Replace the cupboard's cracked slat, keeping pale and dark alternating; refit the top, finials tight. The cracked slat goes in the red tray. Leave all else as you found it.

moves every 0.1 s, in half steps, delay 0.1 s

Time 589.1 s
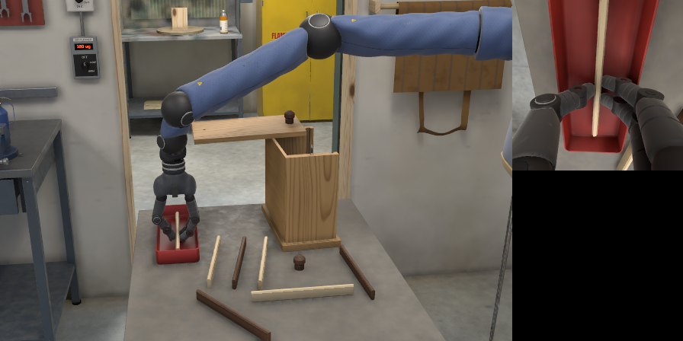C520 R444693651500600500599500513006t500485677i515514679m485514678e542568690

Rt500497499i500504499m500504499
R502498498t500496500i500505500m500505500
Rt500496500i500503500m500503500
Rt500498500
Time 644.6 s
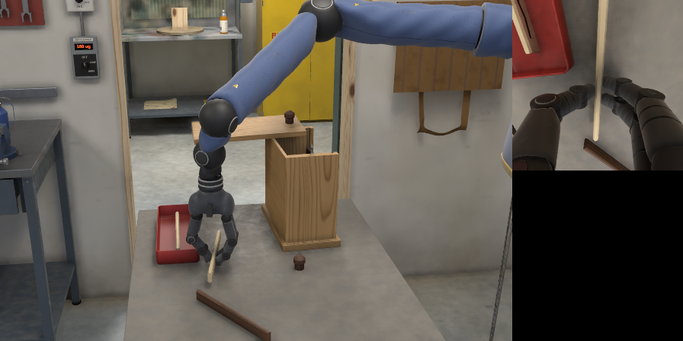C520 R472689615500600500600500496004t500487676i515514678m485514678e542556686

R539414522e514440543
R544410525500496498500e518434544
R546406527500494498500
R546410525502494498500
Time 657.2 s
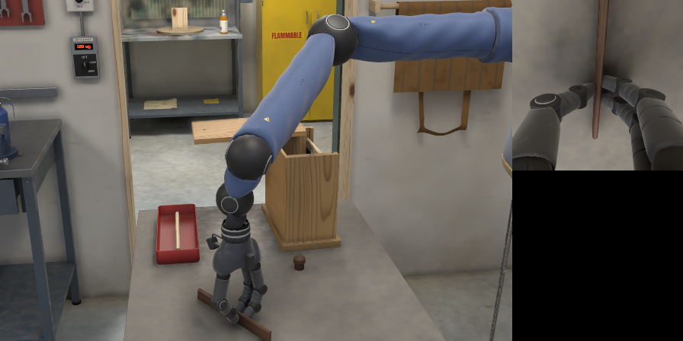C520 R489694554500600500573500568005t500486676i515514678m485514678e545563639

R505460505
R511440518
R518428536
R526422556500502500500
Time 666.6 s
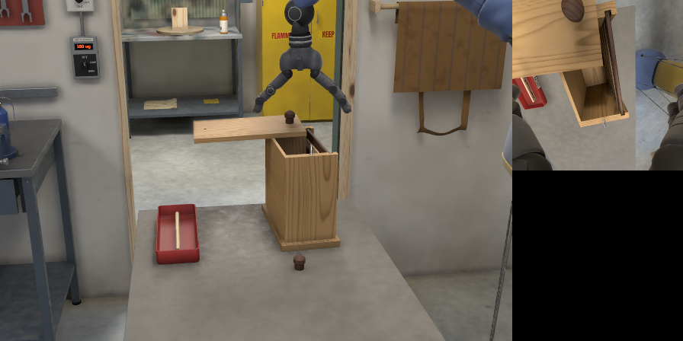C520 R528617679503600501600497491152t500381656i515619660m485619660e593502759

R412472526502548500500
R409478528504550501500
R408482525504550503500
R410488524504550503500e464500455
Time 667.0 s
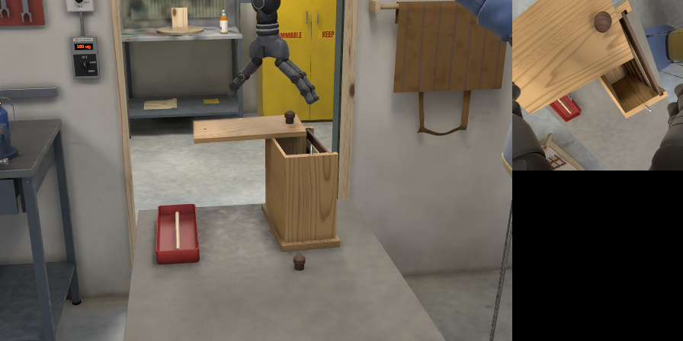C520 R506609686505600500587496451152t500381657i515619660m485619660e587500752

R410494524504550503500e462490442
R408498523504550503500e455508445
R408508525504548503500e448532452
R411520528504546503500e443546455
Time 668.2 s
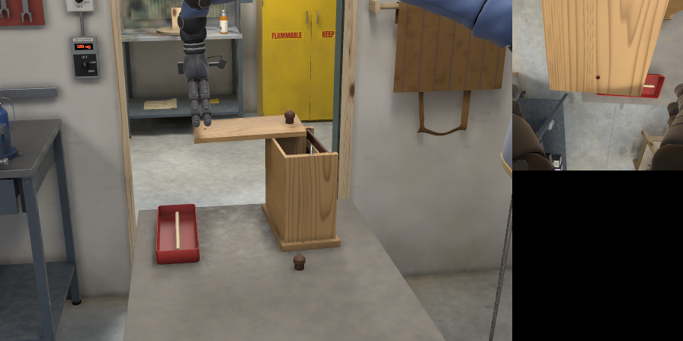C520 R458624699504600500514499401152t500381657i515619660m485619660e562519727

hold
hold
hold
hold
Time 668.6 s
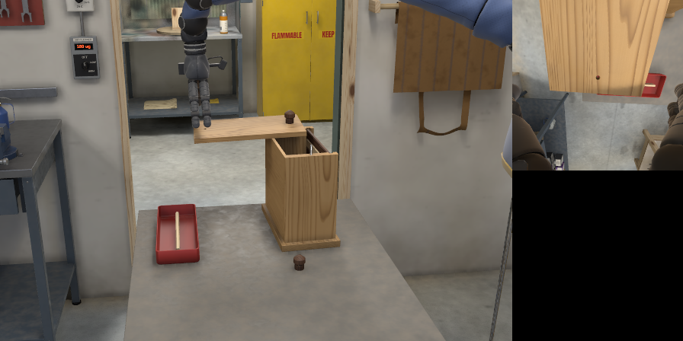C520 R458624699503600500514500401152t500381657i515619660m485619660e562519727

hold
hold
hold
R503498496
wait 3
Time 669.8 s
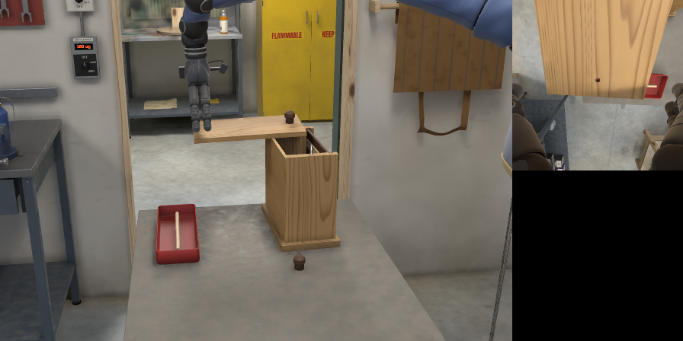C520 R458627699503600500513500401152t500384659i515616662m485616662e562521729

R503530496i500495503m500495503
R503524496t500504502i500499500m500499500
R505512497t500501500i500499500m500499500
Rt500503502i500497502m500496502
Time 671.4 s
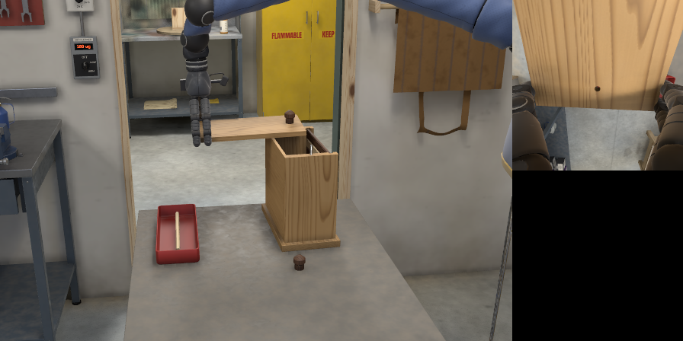C520 R458636699503600500511500401152t500398670i515598672m485598672e561525730

R503498496
R503494496
R503492496
R502492498
R502492498
hold
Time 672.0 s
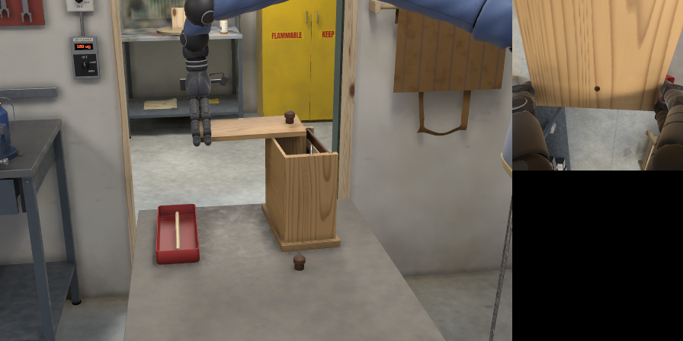C520 R458635699503600500511500401152t500398670i515598672m485598673e561525730

hold
R503494482500492502500t500521509i500481507m500481507e498496489
R507492465501484504500
R514490446499478504500
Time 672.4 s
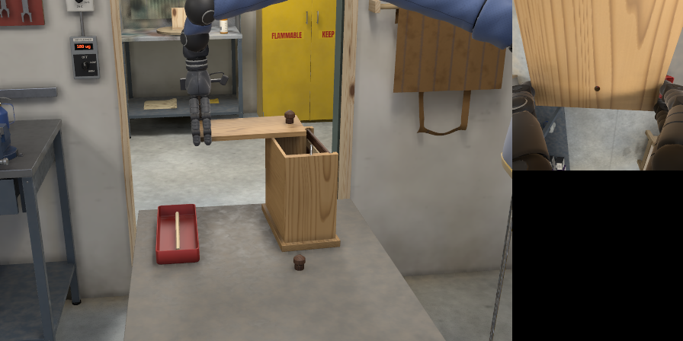C520 R458635698503600500513499401152t500398670i515598672m485598673e561524730

R519490432498470502500
R523490431496468501500
R525492429494468501500
R531490433494468501500
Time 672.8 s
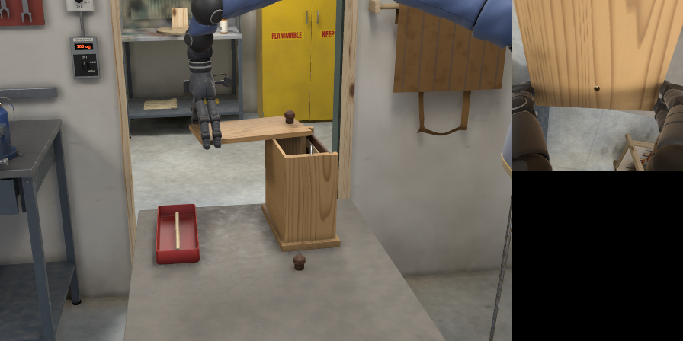C520 R462634685501600499534499406152t500398670i515598673m485598673e562520728

R536488436494468499500
R540486438492468499500t500520508m500481507e503488496
R544484441492466500500e506486501
R547482444494468501500e509488506
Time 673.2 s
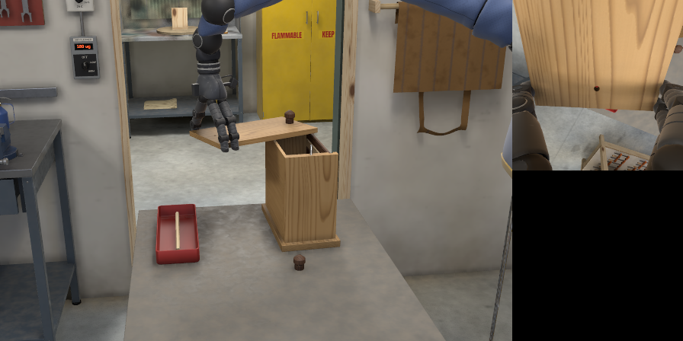C520 R469633671502600495556495417152t500398670i515597673m485598673e563517728

R551484446494468501500e509490508
R554486449494466501500e510488510
R558486454495466503500e510488510
R561486457495466503500e512486510
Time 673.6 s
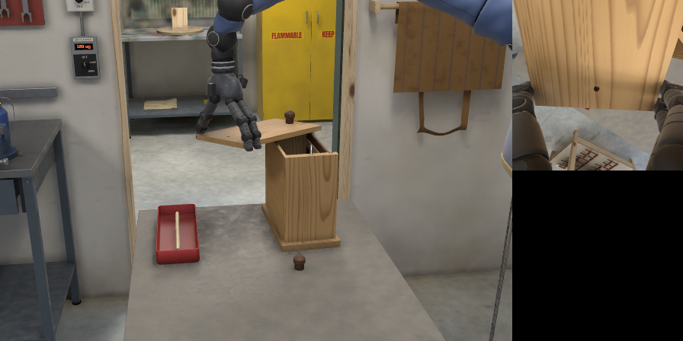C520 R480630659502600492575493434152t500398670i515597673m485597673e566513730

R565488459498466502500e513484508
R566490464498466502500e513484508
R567490468497466504500t500519508i500481507m500480507
R570492472499466504500
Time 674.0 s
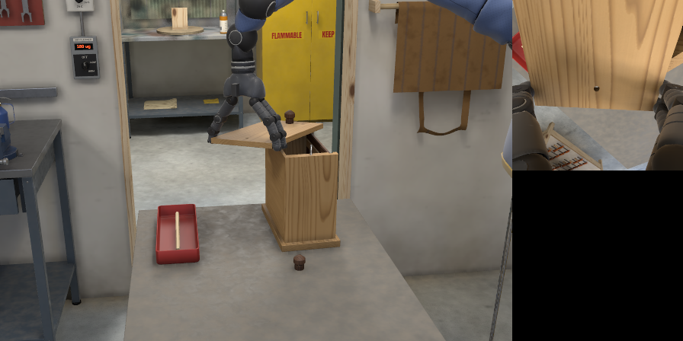C520 R493629651502600491589494455152t500398670i515597673m485597673e569508732

R572492477499468504500
R573492481499466504500
R572492485499466504500e519486518
R576494488499466504500e521484518
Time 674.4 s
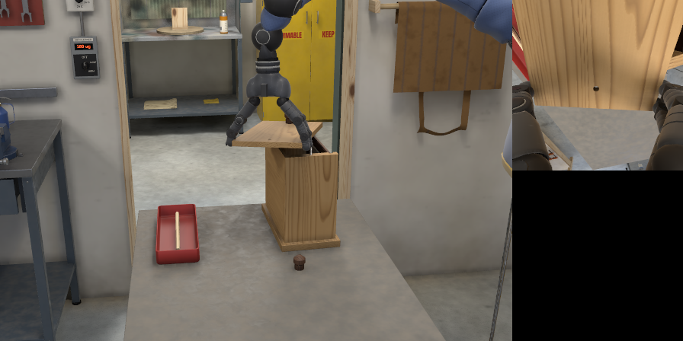C520 R509628646501600490598497479152t500397669i515597673m485597673e573505736

R575494492499468504500e522488522
R576494498499468504500e523490527
R573494503498468502500e523492529
R558494503498474502500e520494524
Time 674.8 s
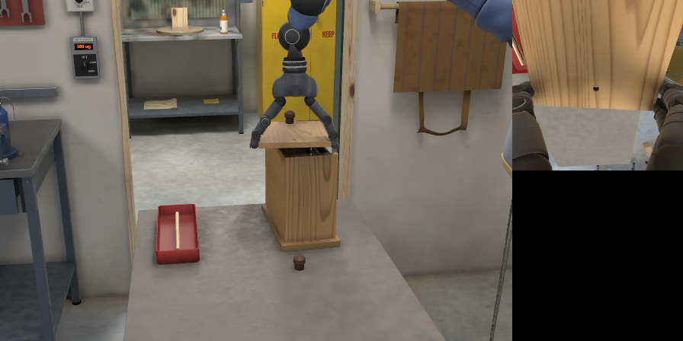C520 R525627645501600491600500504152t500397669i515596673m485596673e579501741

R542496504500482502500
R522496500500490502500
hold
hold
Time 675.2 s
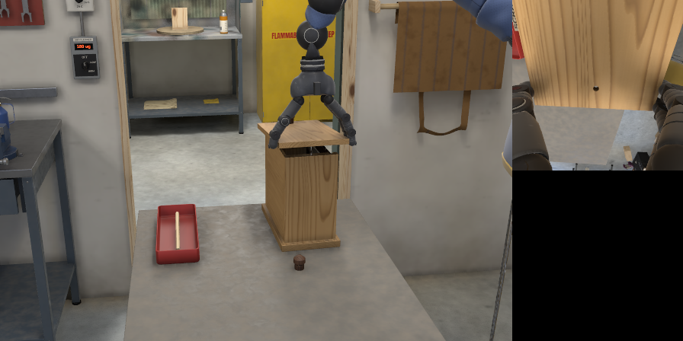C520 R534627646501600490598501519152t500397669i515596673m485596673e582499744

hold
R503498496
R502500498
R502500498502500500500t500518508i500481507m500481507
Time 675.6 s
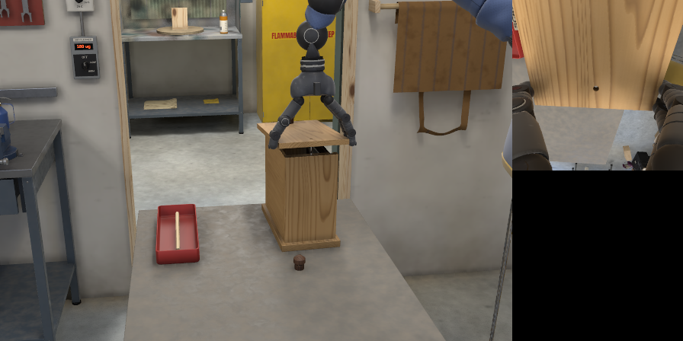C520 R534627646501600490598501519152t500397669i515596673m485596673e582499744

R501502496504500501500
R501506494504500503500
R503508494506500503500
R503510496507500503500
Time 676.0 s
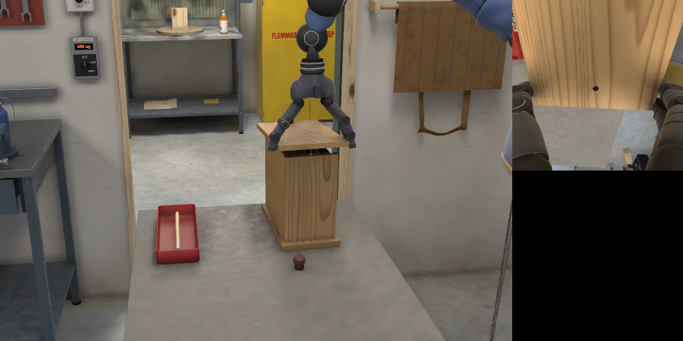C520 R534629646501600492598500519152t500396669i515596674m485596674e581499742

R503514496507500503500
R503516496507500503500
R503514496508500501500
R503510496506500503500
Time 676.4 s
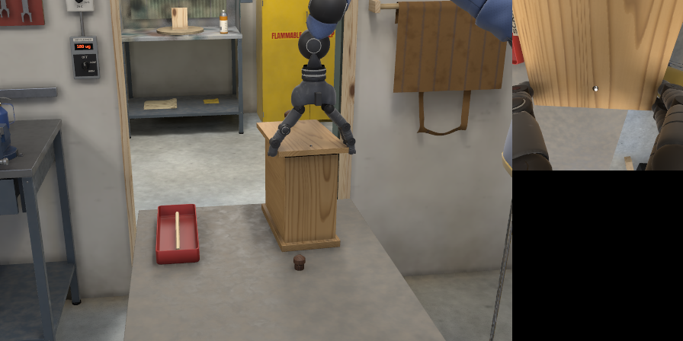C520 R534633645500600498598501519152t500396669i515595674m485595674e577499737

R503506496504500503500
hold
R502500498
hold
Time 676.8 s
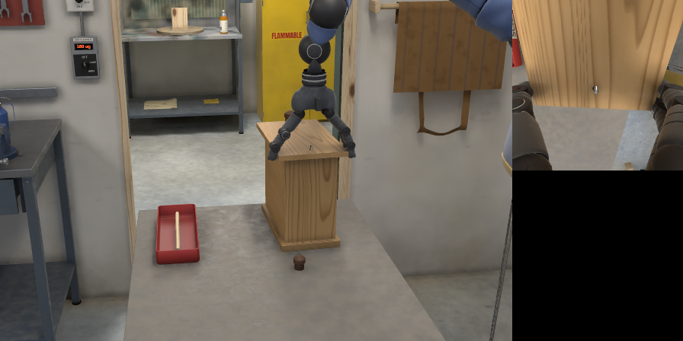C520 R534635645500600501598500519152t500396669i515595674m485595674e575499734

hold
R502496498
hold
hold
R503496496
hold
R502496498
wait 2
R503498496500500500500t500513506i500488505m500488505
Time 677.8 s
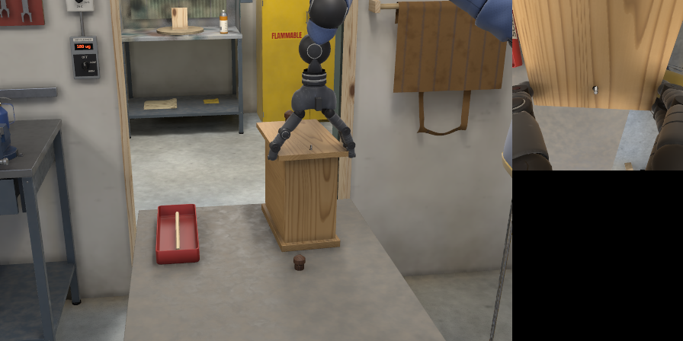C520 R534635645500600501598500520152t500396669i515595674m485595674e576499734

Rt500504502i500496502m500497502
Rt500499499i500501499m500501499
Rt500498498i500502498m500502498
Rt500497498i500503498m500503498
R502496498t500497497i500504497m500504497
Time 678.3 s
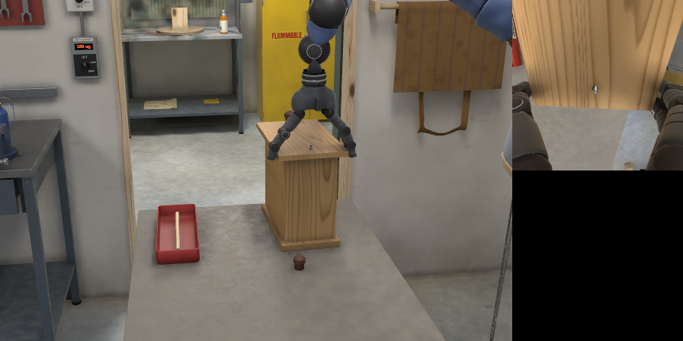C520 R534635645500600501598500520152t500393667i515597673m485597673e575499734

hold
Rt500499499i500506497m500506497
R502494498t500499500i500506497m500506497
R503480496i500506497m500506497
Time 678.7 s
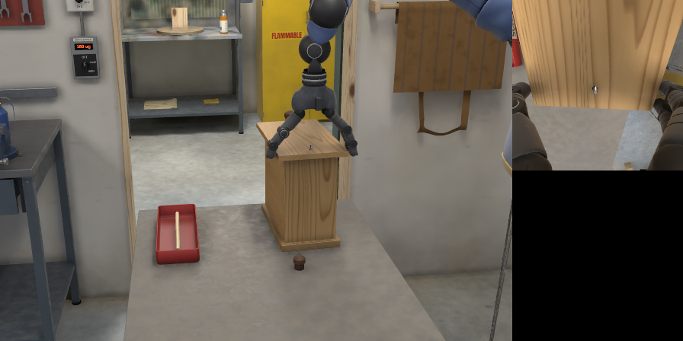C520 R534634645500600501598500520152t500391664i515602670m485602670e576499734

R503466496
R503460496
R503464496i500502499m500502499
R501478496
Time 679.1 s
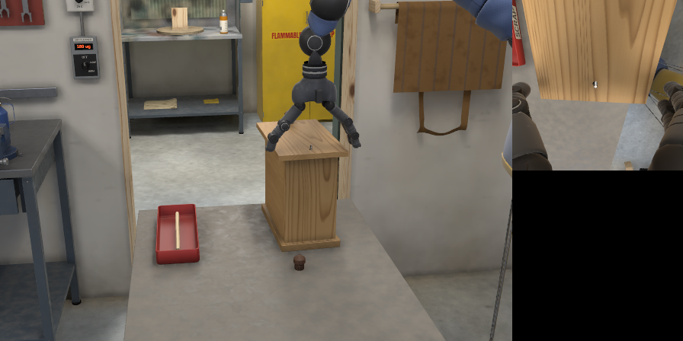C520 R534629645500600501598500519152t500390665i515607667m485607667e578496735

R500494498502500500500
hold
R503498496
hold
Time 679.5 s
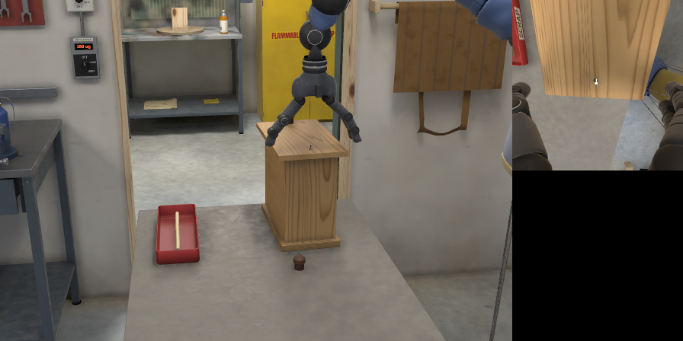C520 R534626645499600502598500519152t500390665i515608666m485608667e579495734

hold
hold
R504498499
hold
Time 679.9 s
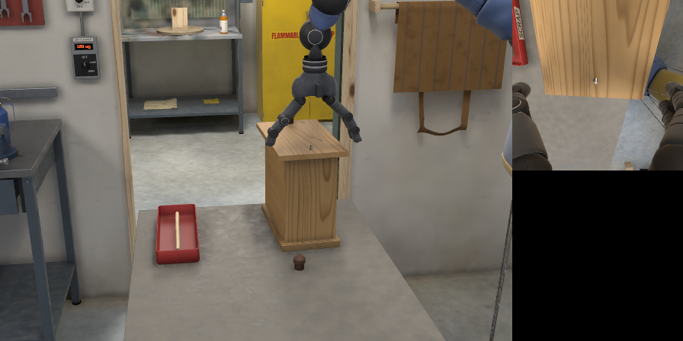C520 R534626645499600502598500519152t500390665i515608666m485608667e579495734

hold
R502494498500498500500t500501501i500499501m500498501
R499484514500488500500t500510507i500491507m500490507
R496474534500476500500t500512509i500488509m500487509e527484528
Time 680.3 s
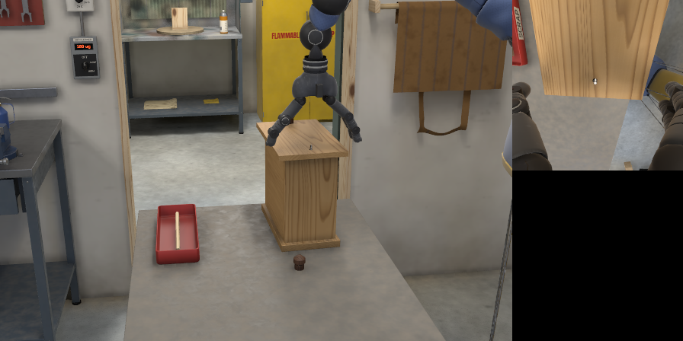C520 R534626646499600502598500520152t500390665i515608666m485608667e579495735

R492462555500462502500t500512508i500487508m500488508e544478539
R486450573500446502500t500512506i500486506m500488506e554476549
R487448581500438500500t500512504i500486504m500488504e556476549
R485448581500434500500m500489502e557476543
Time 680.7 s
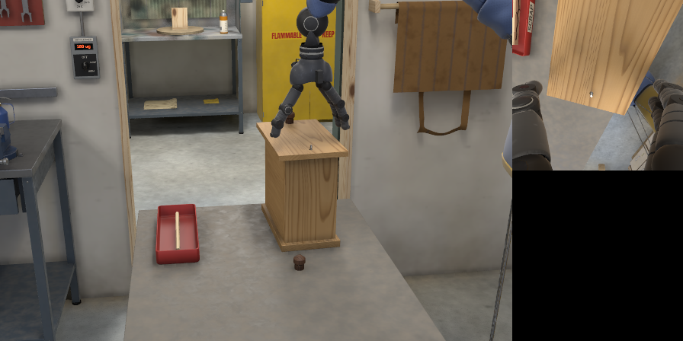C520 R532619658499600501588500547152t500404674i515594676m485594676e588490743

R485452581500430500500i500488501m500488501e555480541
R483456582500428500500i500488500m500488500e552482536
R484462586502428502500t500506500i500489500m500489500e549484534
R484472586502428502500t500510500i500489500m500489500e543490530
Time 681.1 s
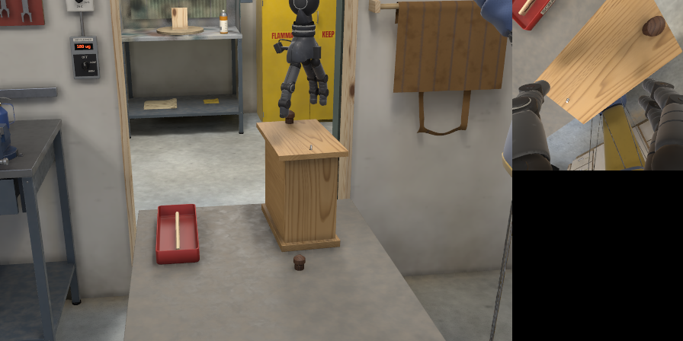C520 R528609674499600500558500582144t500413677i515580678m485580678e601484752

R483486590500428500500t500510500i500489500m500489500e535498531
R483504592500432500500t500509500i500489500m500489500e524510533
R485528583502438502500t500509500i500489500m500489500e507546548
R488546565502448502500t500509499i500488500m500489500e491580561
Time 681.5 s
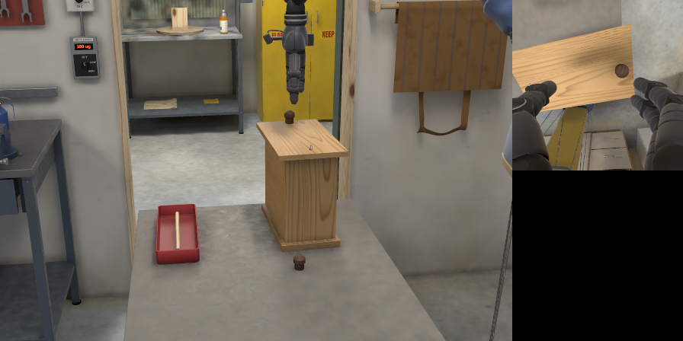C520 R524605695500600499507501600119t500424677i515565678m485566678e610484760

R494548542502462500500t500509499i500488500m500489500e482582552
R499536518502474500500t500509500i500488500m500488500e484562534
R502516500t500510500i500488500m500488500e489534516
R503500494t500510500i500488500m500488500
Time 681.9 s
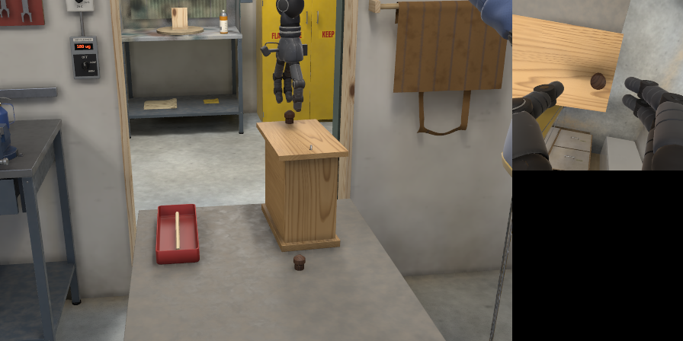C520 R521615708500600499470501595091t500436677i515550678m485550678e608499770

Rt500510500i500488500m500488500
R505498497500500500500t500510500i500488500m500488500
Rt500512500i500489500m500489500
Rt500512500i500495500m500494500
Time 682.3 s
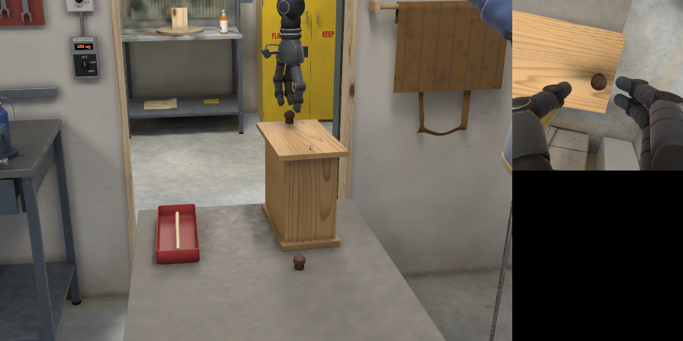C520 R522615707500600500469500595064t500449677i515535678m485536678e608500771

Rt500512500i500497500m500496500
Rt500512500
R503496496t500502499i500497499m500497499
Rt500509498i500491498m500491498
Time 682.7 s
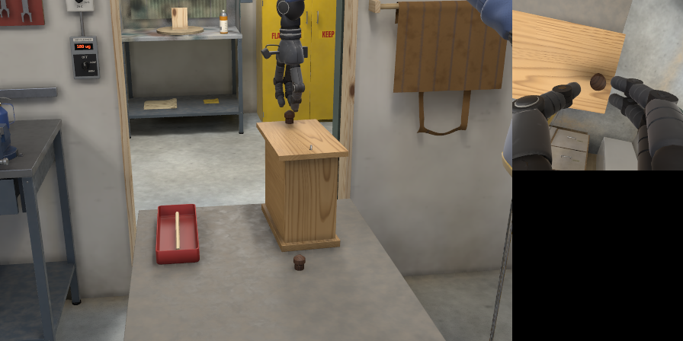C520 R522616708500600500469500595042t500464677i515529678m485529678e608500771

Rt500502500i500499500m500499500
Rt500510498i500495499m500495499
Rt500501501i500504501m500504501
hold
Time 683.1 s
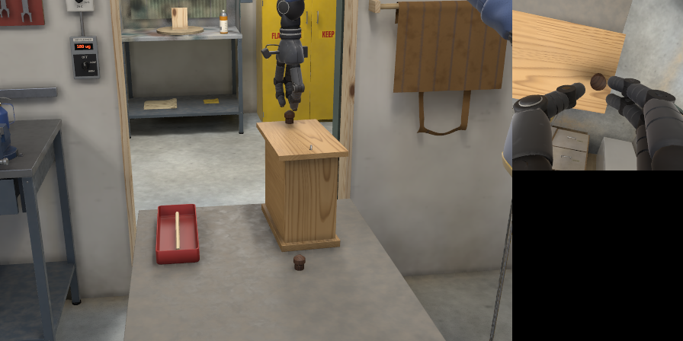C520 R522616708500600500469500595032t500470676i515525677m485524677e608500771

hold
R503500496500492500500
R503506496500484500500
R503512496500476500500
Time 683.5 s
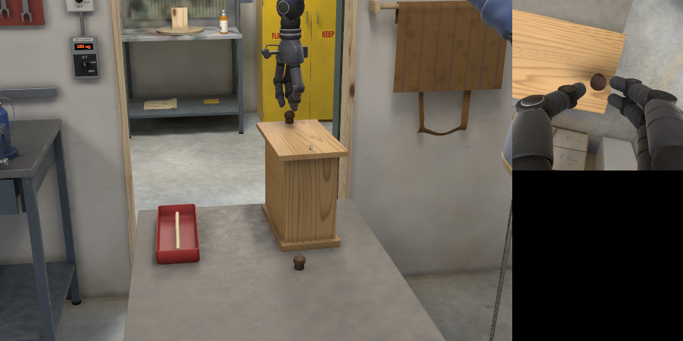C520 R522616708500600500466500594035t500470677i515528678m485527678e608500771

R503516496500470502500
R503520496500468502500
R503524496502470502500e489524506
R503520496502476500500e488532512
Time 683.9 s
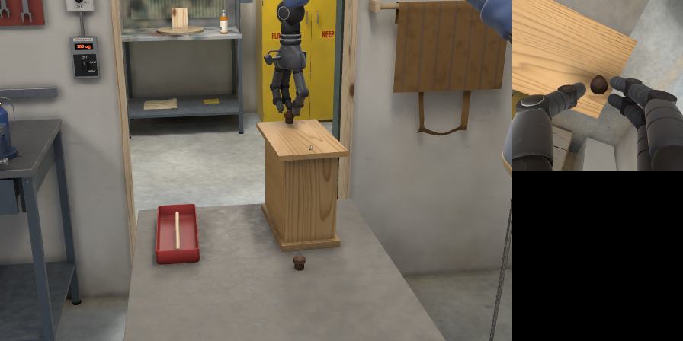C520 R522619707500600499450500587035t500470677i515528678m485528678e607501771

R502514498500484500500e492530513
R502506498e498518510
R505500497500498500500e499510504
R503496496
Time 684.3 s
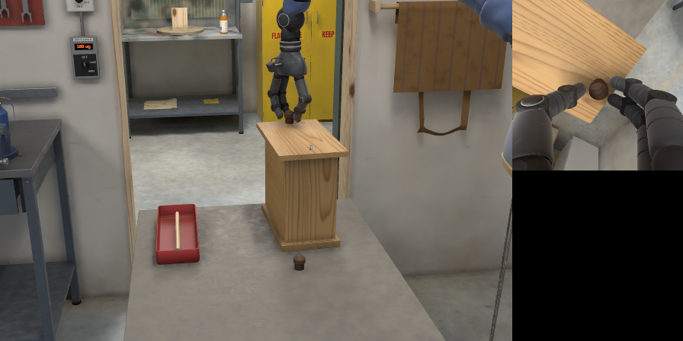C520 R522624708500600500437500577035t500470677i515528678m485528678e605506773

hold
hold
hold
hold
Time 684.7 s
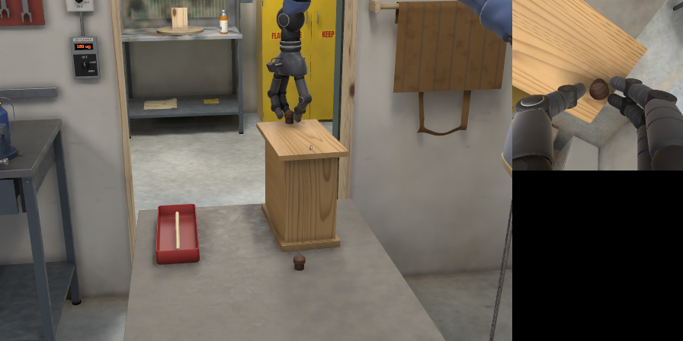C520 R522624707500600500436500577035t500470677i515528678m485528678e605506773

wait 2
Rt500505500i500495500m500495500
R500498498500502500500
R500498498500504500500t500505500i500495500m500495500
R503498496500506500500t500505500i500495500m500495500
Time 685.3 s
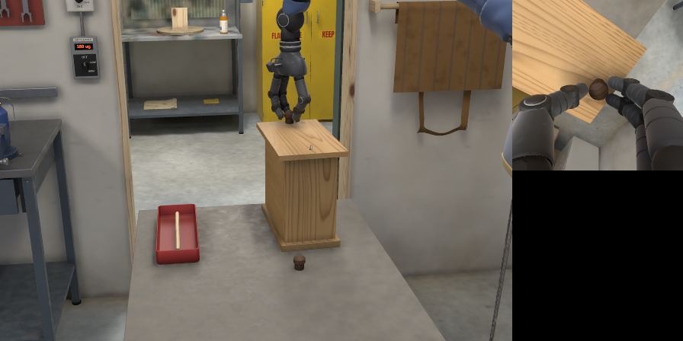C520 R521624708500600500437500578027t500474677i515524678m485524678e605506773

R503496496500514500500t500505500i500495500m500495500
R503496496500528500500t500499500i500499500m500495500
R500498498502554500500t500502500i500499500m500499500
R500498498502580498500t500506498i500496499m500498499e495516507
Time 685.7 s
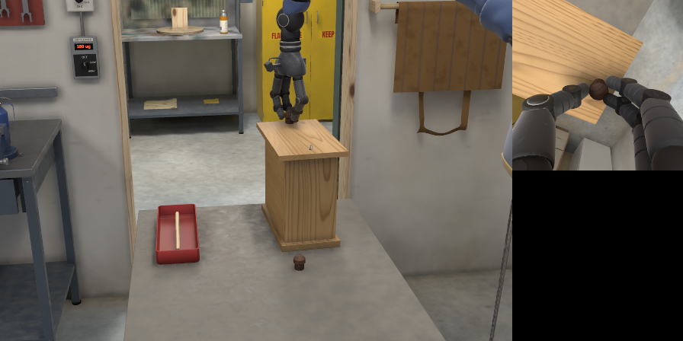C520 R521624707500600500447500585021t500476677i515521679m485520678e605507773

R501498496500590498500t500510497i500493498m500496498
R501498496500592498500t500512495i500492497m500493497e497518507
R500496498500592498500t500511496
R500496498500594498500t500511496
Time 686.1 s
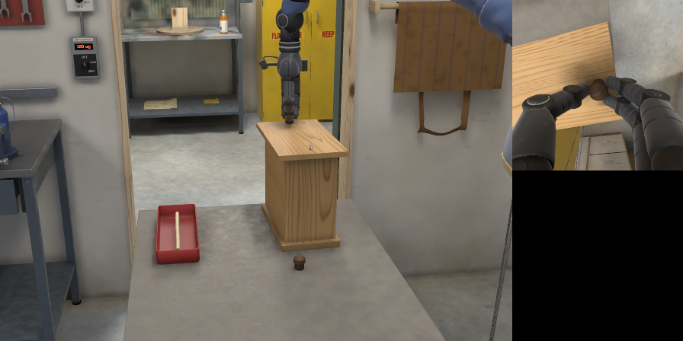C520 R521624707500600500518500598019t500478677i515520678m485519678e604510774

R500496500502594500500e497518507
R502496500502592498500
R502496500500592498500e497516506
R502496500500594498500
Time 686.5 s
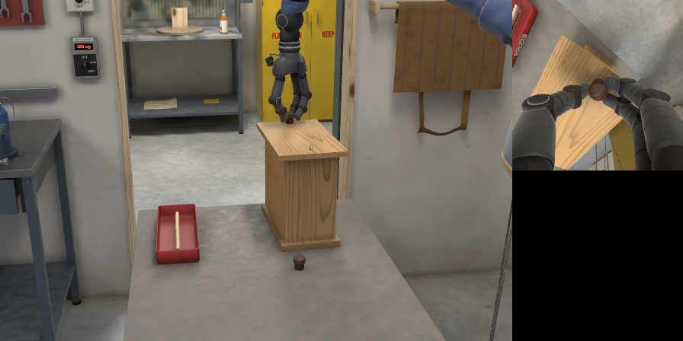C520 R521624707500600500578500563019t500478677i515520678m485519678e603513776

R502496500502594498500
R502498500502594498500e497514506
R502498500500594498500
R504496503500594498500
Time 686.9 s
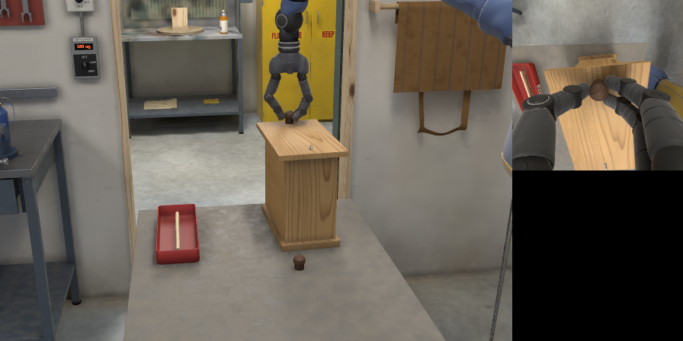C520 R521624707500600500600500505019t500478676i515520678m485519678e603516777

R504496503502592498500e499514506
R504498501502592498500
R504498501500592498500
R506498501500592498500e499514506
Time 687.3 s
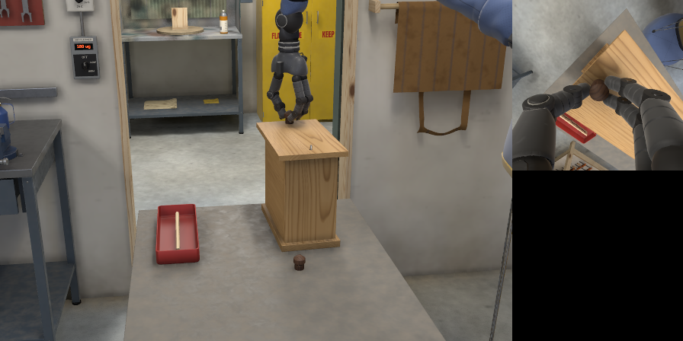C520 R520624708500600500572500431019t500478676i515520678m485519678e603519778

R506498501500592498500
R506498499502592498500
R506498499500592498500e497516504
R506498499500590498500e502494498
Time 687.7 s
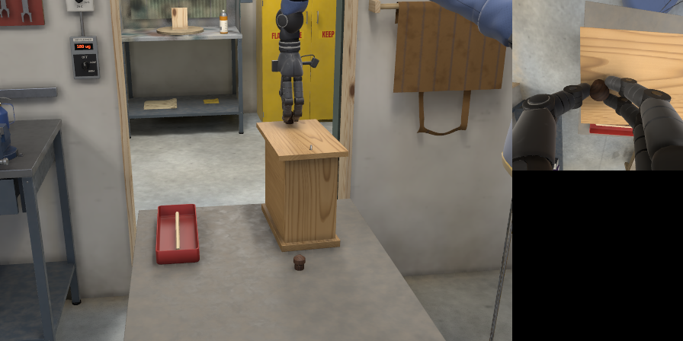C520 R521624708500600500519500402019t500479676i515520678m485520678e603522780

R506498499500588498500e503482494
R505498497500588498500
R505498497500590498500e498508502
R505498497500592498500
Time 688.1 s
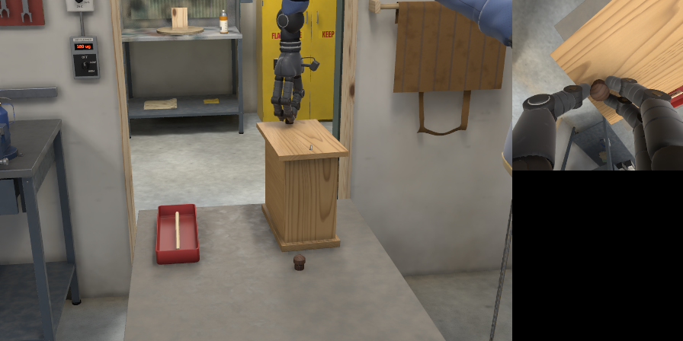C520 R521625708500600500453500412019t500479676i515521678m485520678e603521779

R505498497502594498500
R503498496500592498500e496514501
R503498496500588498500e501490496
R503498496500588498500e500482492
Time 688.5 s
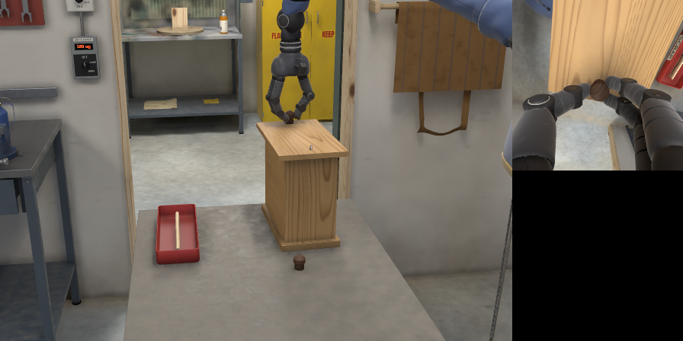C520 R522625708500600500404500472019t500479676i515521678m485520678e603523780

R503498496500586498500
R502498498500558498500
R502498498500524500500e500502500
hold
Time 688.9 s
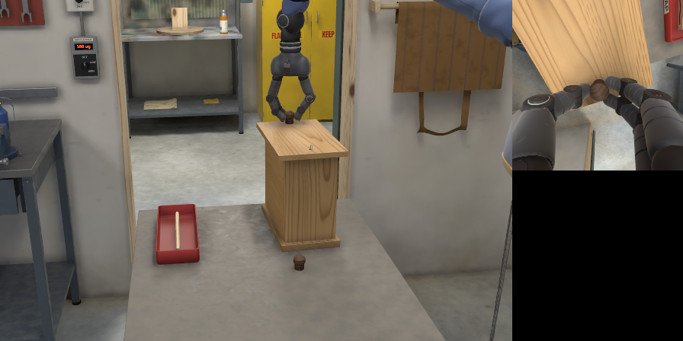C520 R522625707500600500403500523019t500479676i515520678m485519677e603521779

hold
R502498498500496500500t500508497i500493498
R502498498500492500500t500503499i500497499m500497499e501486494
R502498498500484500500t500499500i500501500m500501500e502472488
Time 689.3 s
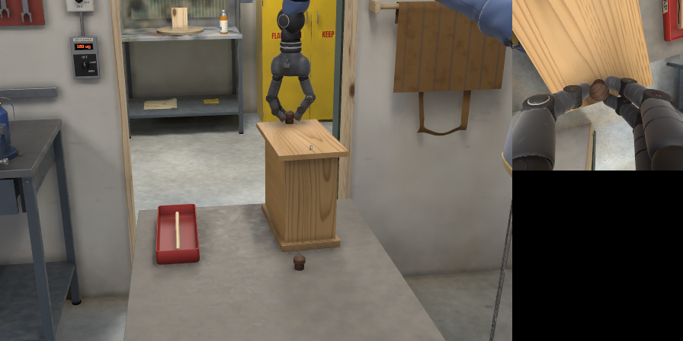C520 R522625708500600500402500522019t500478676i515520678m485519677e603520779

R502498498500472500500t500498500i500502500m500502500
R502496498500444500500t500497500i500503500m500503500e501488496
R502498498500418502500i500502500m500503500
R503496496500408502500e503488496
